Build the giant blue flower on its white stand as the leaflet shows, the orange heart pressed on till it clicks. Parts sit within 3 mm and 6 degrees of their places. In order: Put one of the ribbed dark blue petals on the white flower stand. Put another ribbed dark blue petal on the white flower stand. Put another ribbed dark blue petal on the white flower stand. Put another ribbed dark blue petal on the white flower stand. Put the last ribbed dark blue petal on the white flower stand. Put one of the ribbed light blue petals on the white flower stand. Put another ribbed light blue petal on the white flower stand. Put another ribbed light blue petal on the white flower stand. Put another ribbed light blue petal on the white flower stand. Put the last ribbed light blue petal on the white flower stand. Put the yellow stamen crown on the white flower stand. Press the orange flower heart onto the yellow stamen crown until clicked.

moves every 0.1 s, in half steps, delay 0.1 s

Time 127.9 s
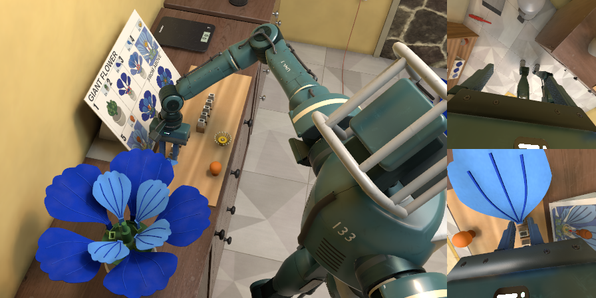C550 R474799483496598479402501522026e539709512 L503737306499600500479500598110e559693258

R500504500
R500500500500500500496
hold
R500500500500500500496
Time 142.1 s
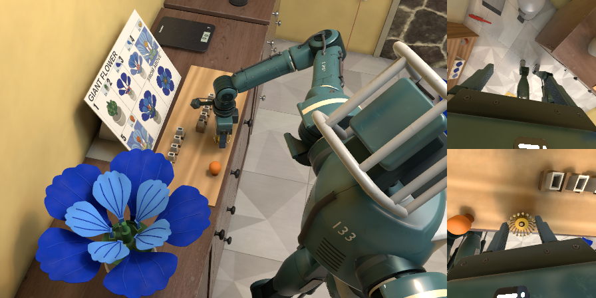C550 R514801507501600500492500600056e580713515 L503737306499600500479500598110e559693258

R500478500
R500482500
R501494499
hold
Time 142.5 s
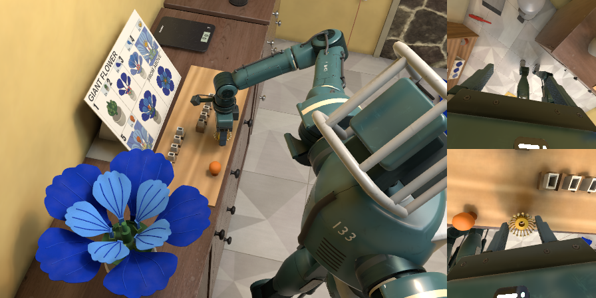C550 R514798507501600500492500600056e581712515 L503737306499600500479500598110e559693258

hold
R500484500
R500466500
R500448497e517504495
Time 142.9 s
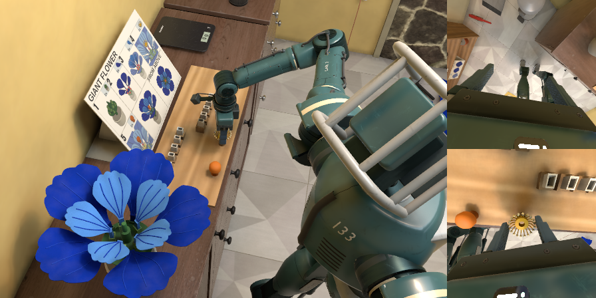C550 R514795507501600500492500600056e582712515 L503737306499600500479500598110e559693258

R495436491
R486426475500498500500
R476420455500496500500
R466418434500494500500e461500508
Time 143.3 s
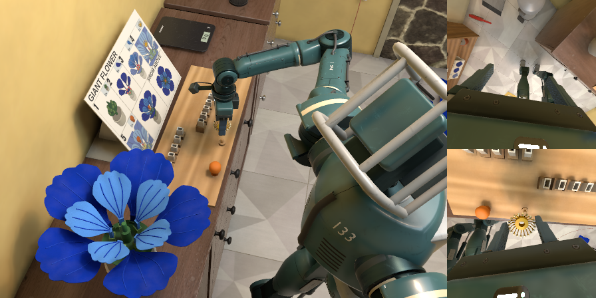C550 R512781503500600500491500600056e585712514 L503737306499600500479500598110e559693258

R461420422499492499500e445500511
R457422418499490499500e427494511
R456422416500490500500e417488509
R456424416500490500500e410486504
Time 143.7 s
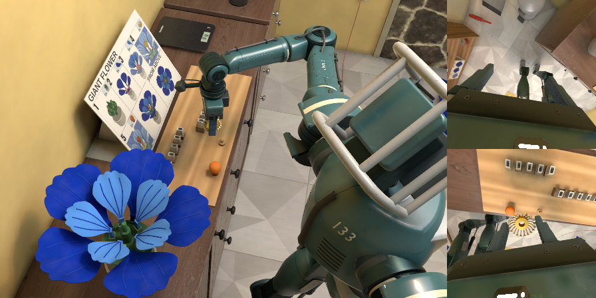C550 R503763487501600500485500599056e574711516 L503737306499600500479500598110e559693258

R457422415499490499500
R456420416500492500500
R457422418500492500500
R457424418497490500500
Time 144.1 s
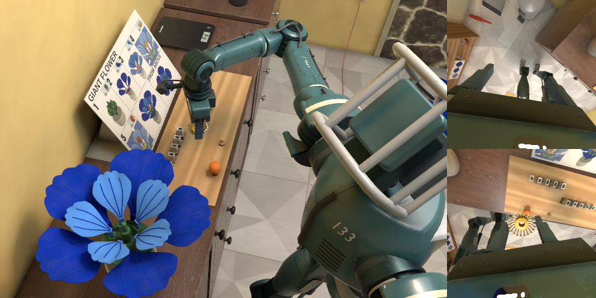C550 R493746469500600501478499598056e553707516 L503737306499600500479500598110e559693258

R457426415497490500500
R454434412500490500500e401454454
R451444405500490500500e403450444
R448462399500492500500e408456435
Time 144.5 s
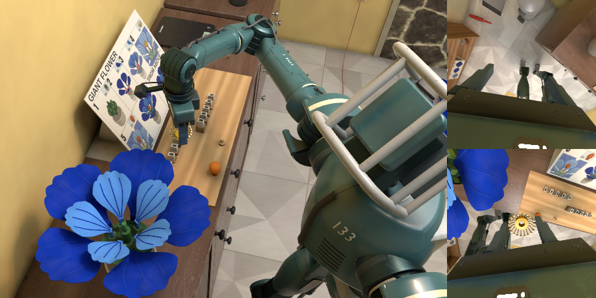C550 R483731450501600500471500596056e530698508 L503736306499600500479500598110e559693258

R444478395499492501500e411466426
R443490393499490501500e420470421
R442498392499490501500
R443502393499492501500
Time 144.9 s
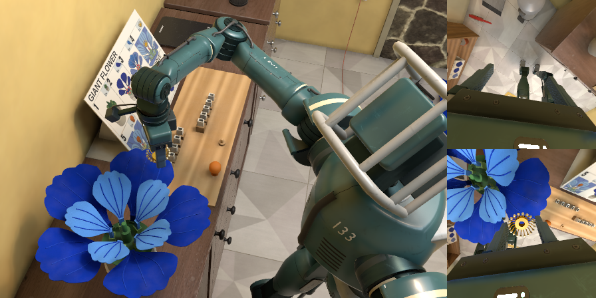C550 R472727428501600500465500593056e511690493 L503737306499600500479500598110e559693258

R443502393499494501500
R447506400499496501500
R452514409
R462528432500498503500e474502435
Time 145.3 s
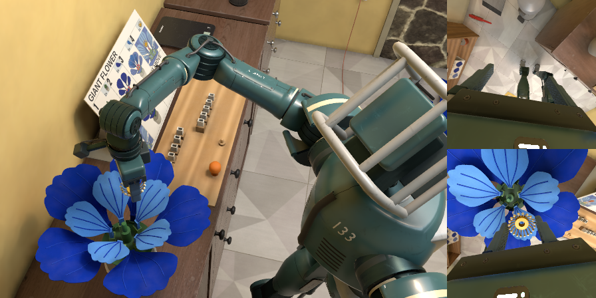C550 R460727405501600500461500592056e497687472 L503737306499600500479500598110e559693258

R476544457e484510461
R487546482e492518488
R495540497e497516503
R499524501
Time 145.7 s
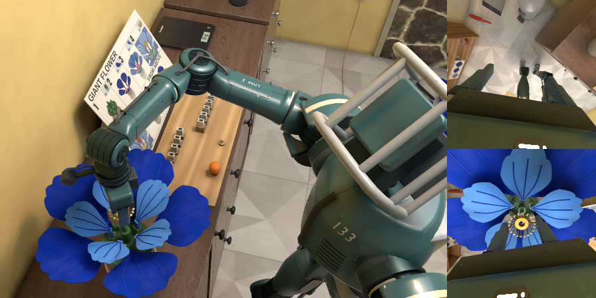C550 R455736397500600500460500592056e493689462 L503737306499600500479500598110e559693258

hold
hold
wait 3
R500502500
R500508500
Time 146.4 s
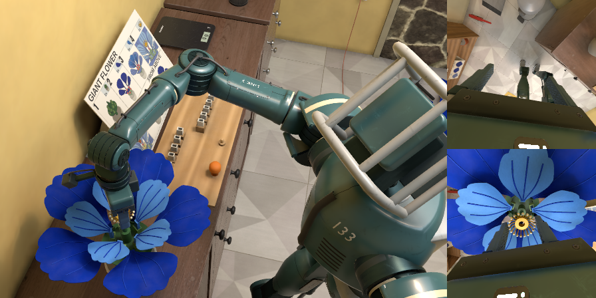C550 R455738397500600500460500592056e493690462 L503737306499600500479500598110e559693258

R500512500
R500512500501500499500
R500512500
R499512499
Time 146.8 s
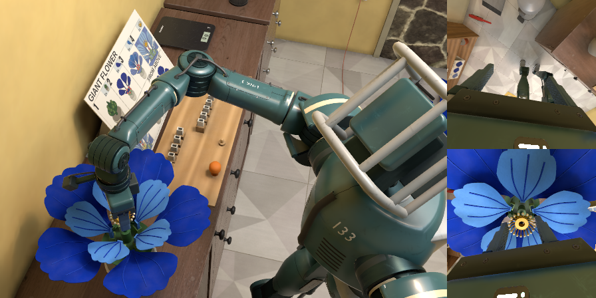C550 R455740397500600501460500592056e493691462 L503737306499600500479500598110e559693258

R499512499
R499510499
R500510500
R500512500
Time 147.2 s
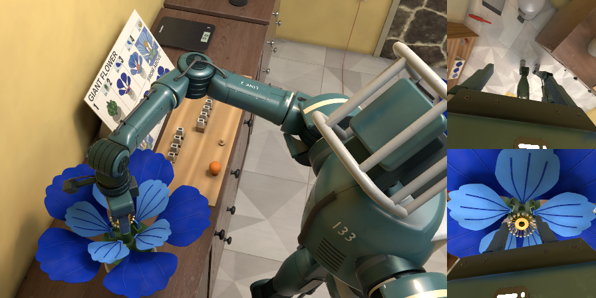C550 R455742397500600501460499592056e492692462 L503737306499600500479500598110e559693258

R500512500
R500512500
R500510500
R500510500
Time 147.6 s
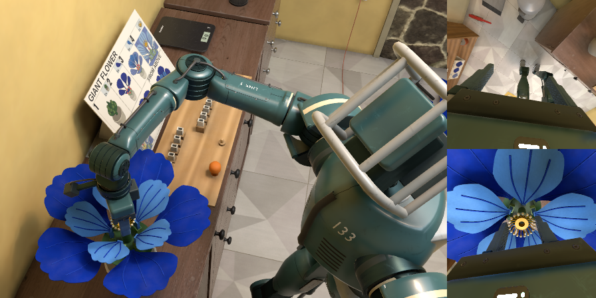C550 R455745397500600501460499592056e492693462 L503737306499600500479500598110e559693258

R500510500
R500512500
R500512500
R500510500
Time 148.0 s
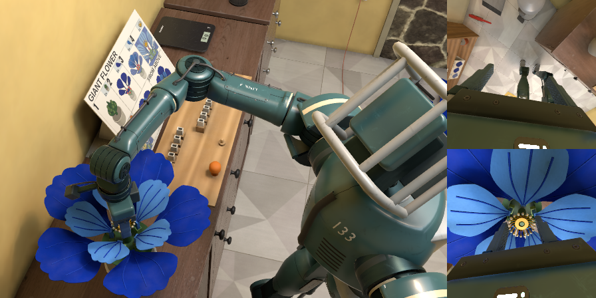C550 R455747397500600501460499592056e492694462 L503737306499600500479500598110e559693258

R500510500
R500512500
R500512500
R500510500
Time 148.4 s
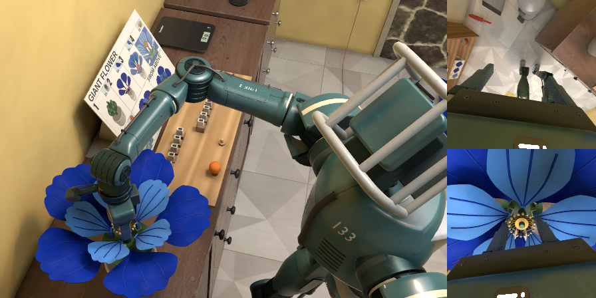C550 R455750397500600501460499592056e492696462 L503737306499600500479500598110e559693258

R500510500
R500510500500500500504
hold
hold
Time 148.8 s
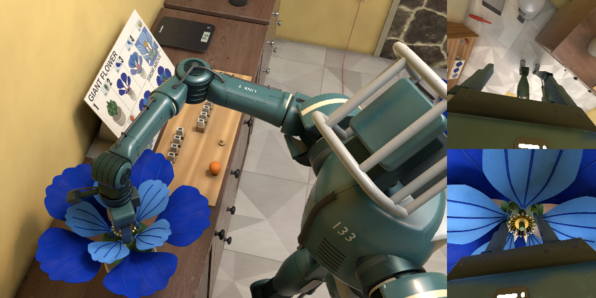C550 R455752397500600501460499592060e492697462 L503737306499600500479500598110e559693258

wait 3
R500482500
R500460500
R501438501
R507426507500500500497e507462502
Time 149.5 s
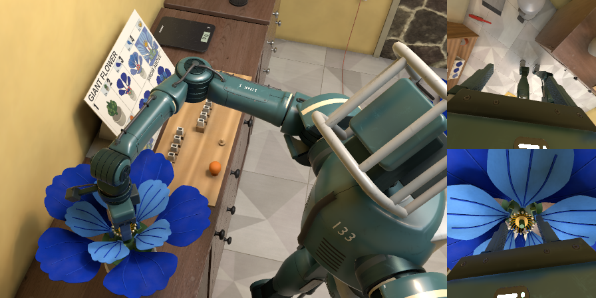C550 R455748397500600501460499592060e492695462 L503737306499600500479500598110e559693258

R522428534e519462534
R541438565
R558462590
R567486603
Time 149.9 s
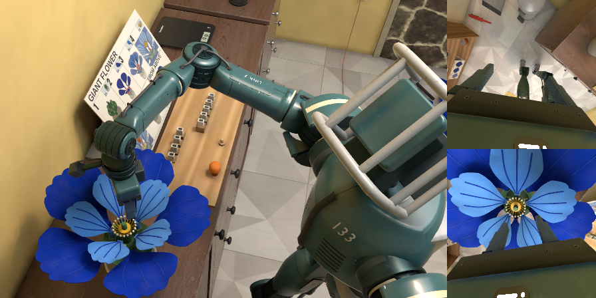C550 R460733404500600501460499592057e496688469 L503737306499600500479500598110e559693258

R570498606
R571500608
R571500608
R571504608
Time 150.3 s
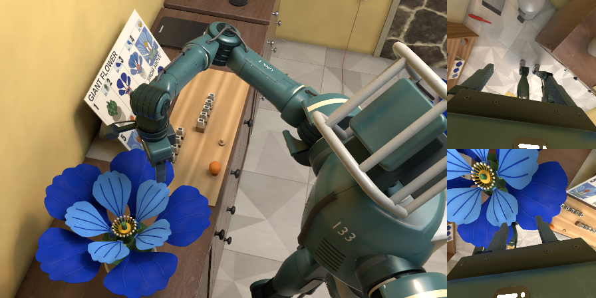C550 R475731427500600500460500592057e509691491 L503737306499600500479500598110e559693258

R571518608
R567534603
R559558592
R552580580
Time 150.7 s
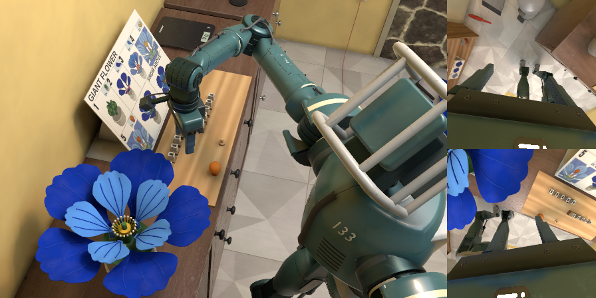C550 R490734449500600500460500592057e531699509 L503737306499600500479500598110e559693258

R547598571
R541602562e601530520
R537606560e595526514
R536604559501500501500e585518505
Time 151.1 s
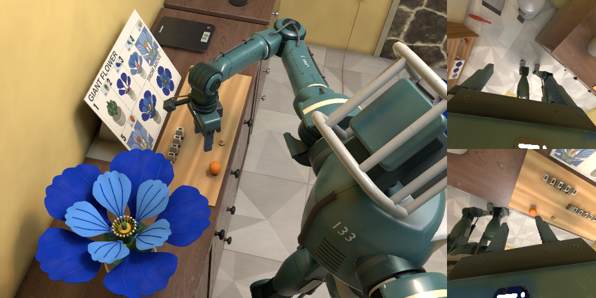C550 R500754465501600500460500592057e554707516 L503737306499600500479500598110e559693258

R532602552
R529600541
R518590527
R508576515
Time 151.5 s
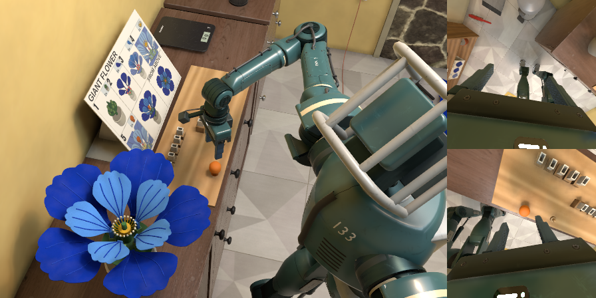C550 R508777476500600500460500592057e569708517 L503737306499600500479500598110e559693258

R501562504
R500544500e483504499
R501522499
R500506500
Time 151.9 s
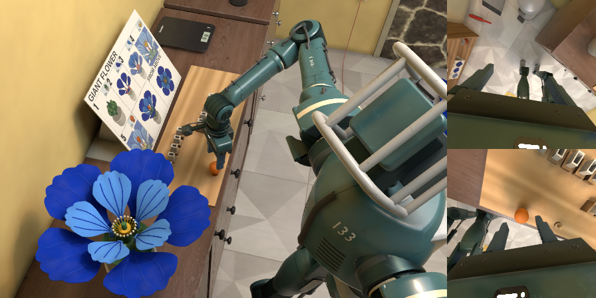C550 R509790477500600500460500592057e566708517 L503737306499600500479500598110e559693258

hold
hold
hold
R499520501
R496540501499500499500
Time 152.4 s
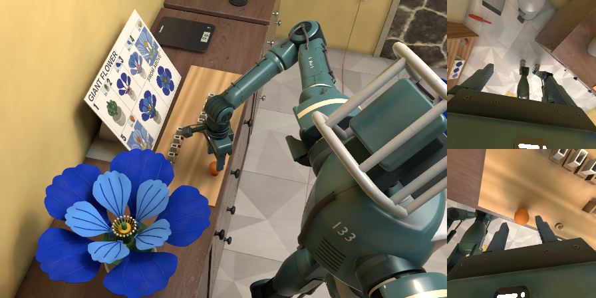C550 R509792477500600500460500592057e566708517 L503737306499600500479500598110e559693258

R496546501
R499540501
R501530501
R501518499
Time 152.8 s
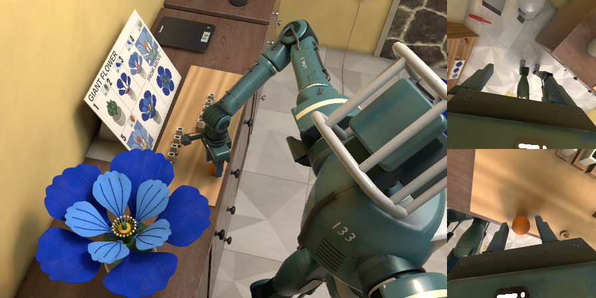C550 R508801478501600500460501592057e560708517 L503737306499600500479500598110e559693258

R500508500
R500502500
R500500500
R500500500500502500460
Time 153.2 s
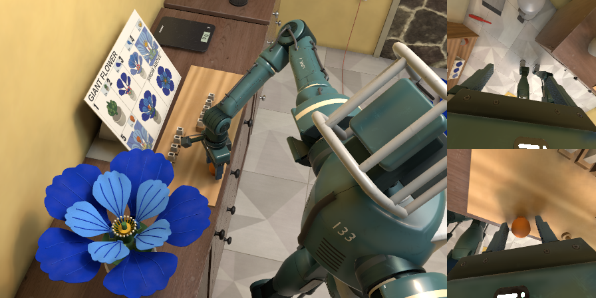C550 R508802478501600500460501592057e558708517 L503737306499600500479500598110e559693258

R500500500500500500460
R500500500500500500460
R500500500500500500460
R500500500500500500464
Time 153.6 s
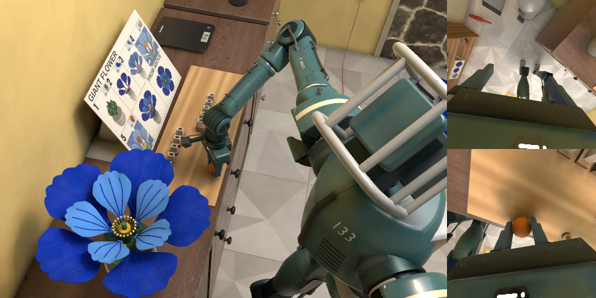C550 R508802478501600500461501592035e558708517 L503737306499600500479500598110e559693258

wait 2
R500498500
R500492500
R500484500
R500478500
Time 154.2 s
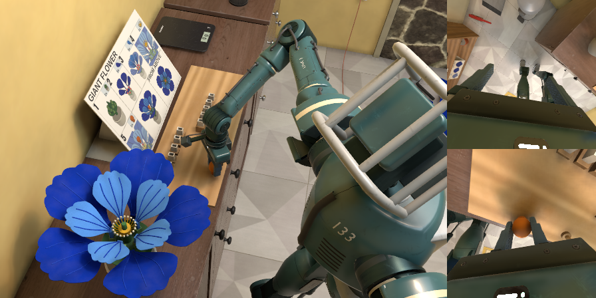C550 R508801478501600500460501592035e559708517 L503737306499600500479500598110e559693258

R500484500
hold
hold
hold
R500482500
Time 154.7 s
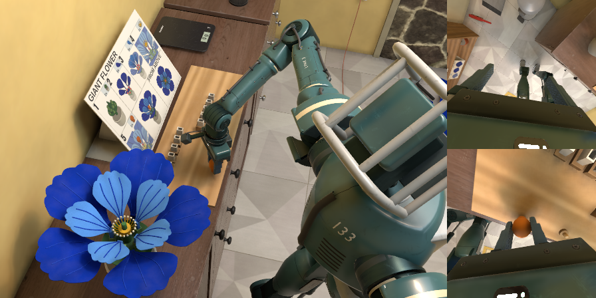C550 R508799478501600500460501592035e561707517 L503737306499600500479500598110e559693258

R500462500
R500444497
R496430493
R487414479
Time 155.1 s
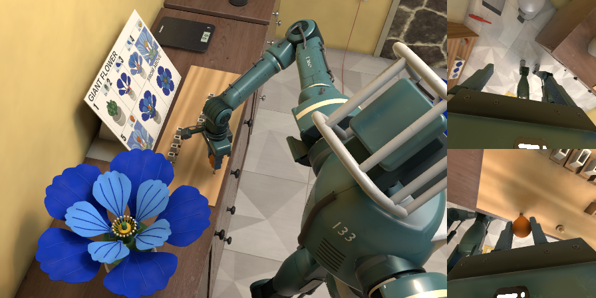C550 R508792477501600500460501592035e565707517 L503737306499600500479500598110e559693258

R477404465
R469398453
R464394444
R461394438
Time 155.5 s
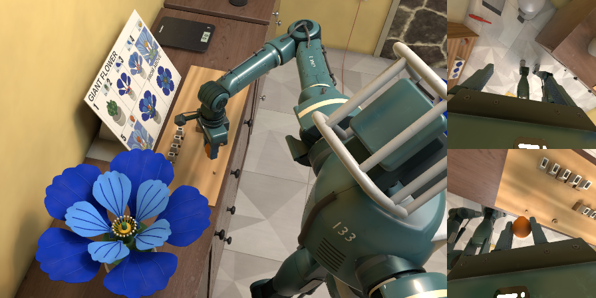C550 R504771471500600500461500592035e562707517 L503737306499600500479500598110e559693258

R460392437
R461394438
R461394438
R457398434e403460460
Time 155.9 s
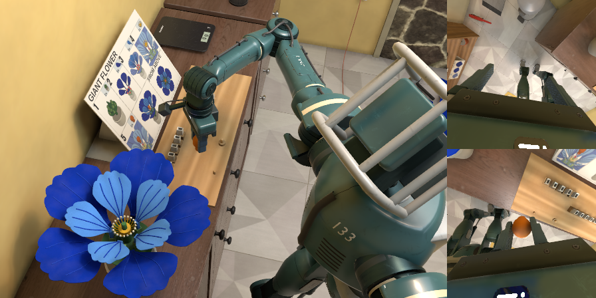C550 R495748458500600500460500592035e544704514 L503737306499600500479500598110e559693258

R452408428e405446450
R443428414e403446439
R437452401e403454426
R433476394e409464418
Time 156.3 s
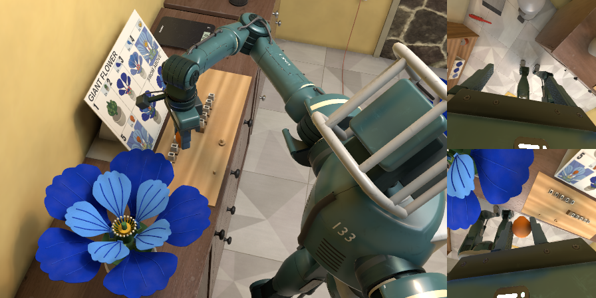C550 R485729443501600501461500592035e523694504 L503737306499600500479500598110e559693258

R430492394499500501500e418470410
R427500391
R429502392
R433506397
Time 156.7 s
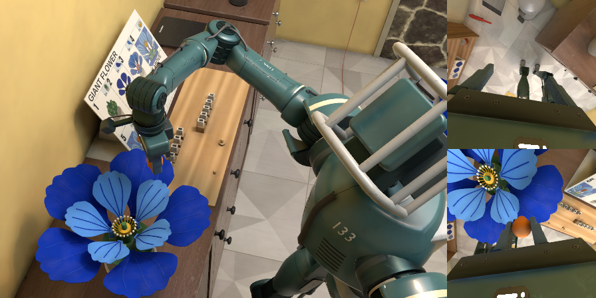C550 R470725420501600501461500592035e504687484 L503737306499600499479500598110e559693258

R439512407
R452528428
R467544454
R481548479
